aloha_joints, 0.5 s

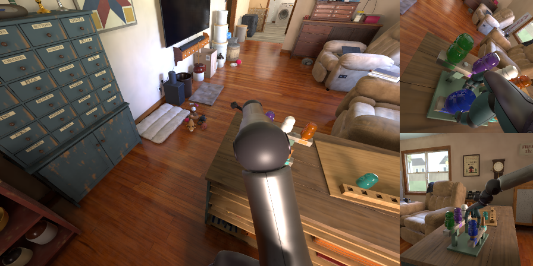R joints -41 45 -32 73 -5 39 46, 678 183 170, -1 -1 -100, 94 -35 -1, 50, tips 16 14 124, 24 79 126, 6 79 125, -9 40 64, -21 39 56. Torso joints 625. Base. Camera 17 190 735, 66 30 -69, 41 -91 0
[-0.721, 0.782, -0.557, 1.280, -0.080, 0.680, 0.808, 0.52, 0.016, 0.014, 0.124, 0.024, 0.079, 0.126, 0.006, 0.079, 0.125, -0.009, 0.040, 0.064, -0.021, 0.039, 0.056, 0.625, 0.000, 0.000, 0.000]

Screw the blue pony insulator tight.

[0.022, 0.734, 0.353, 1.289, 0.086, 0.572, -0.567, 0.51, 0.015, 0.015, 0.124, 0.024, 0.079, 0.126, 0.007, 0.079, 0.125, -0.010, 0.040, 0.066, -0.022, 0.039, 0.060, 0.625, 0.000, 0.000, 0.000]
